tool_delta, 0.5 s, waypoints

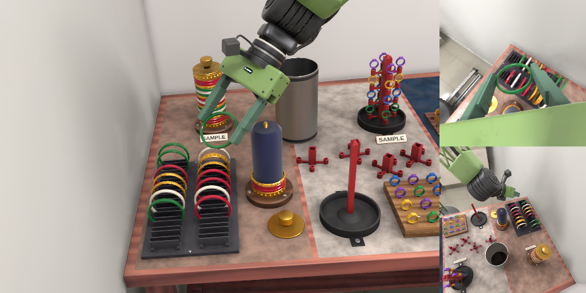R -47 452 711, -61 69 -37, -68 -23 70, 68. Base. Camera 1515, -6 57 82, 100 10 0

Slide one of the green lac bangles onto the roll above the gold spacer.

R418485436477549542496 B500500500
